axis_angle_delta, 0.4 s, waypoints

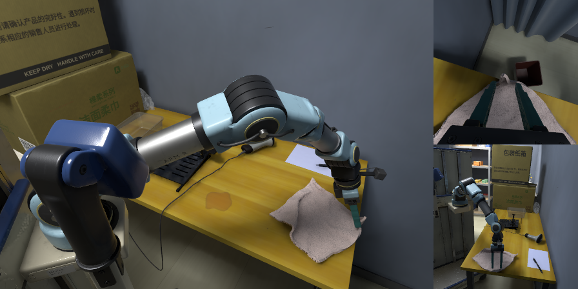R 105 -863 36, -21 -31 -93, -85 52 1, 40. Camera -304 -325 695, 79 -21 -57, -27 -96 -3

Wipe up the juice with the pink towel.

position: 1.1 2.8 5.6; rotation: -0.81 0.59 -0.01 2.3; gripper: 4.3
